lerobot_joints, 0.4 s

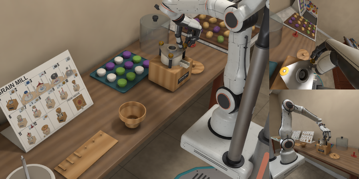R joints 14 1 111 -64 87 77, 472 -235 215, -2 2 -100, -24 -97 -1, 24, tips 21 44 176, 34 89 178, 9 89 177, -13 57 87, -30 57 78. Torso joints 456. Base. Camera -419 1211 1275, 50 -59 -63, -76 -65 1
{"j1.pos": 13.7, "j2.pos": 1.4, "j3.pos": 111.1, "j4.pos": -63.7, "j5.pos": 87.4, "j6.pos": 77.5, "grip.pos": 18, "thumb_x.pos": 20.6, "thumb_y.pos": 43.7, "thumb_z.pos": 176.1, "index_x.pos": 34.1, "index_y.pos": 89.0, "index_z.pos": 178.3, "middle_x.pos": 8.7, "middle_y.pos": 89.4, "middle_z.pos": 177.2, "ring_x.pos": -13.4, "ring_y.pos": 56.7, "ring_z.pos": 86.7, "little_x.pos": -30.4, "little_y.pos": 56.8, "little_z.pos": 78.1, "t1.pos": 455.8, "forward.pos": 0.0, "left.pos": 0.0, "turn_left.pos": 0.0}

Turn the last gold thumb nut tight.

{"j1.pos": 20.5, "j2.pos": -11.9, "j3.pos": 124.5, "j4.pos": -49.6, "j5.pos": 53.5, "j6.pos": 50.5, "grip.pos": 11, "thumb_x.pos": 21.6, "thumb_y.pos": 47.6, "thumb_z.pos": 177.1, "index_x.pos": 34.1, "index_y.pos": 83.5, "index_z.pos": 178.3, "middle_x.pos": 8.8, "middle_y.pos": 85.0, "middle_z.pos": 177.5, "ring_x.pos": -14.4, "ring_y.pos": 56.7, "ring_z.pos": 93.7, "little_x.pos": -30.4, "little_y.pos": 55.8, "little_z.pos": 85.1, "t1.pos": 455.8, "forward.pos": -0.1, "left.pos": 0.1, "turn_left.pos": 0.0}
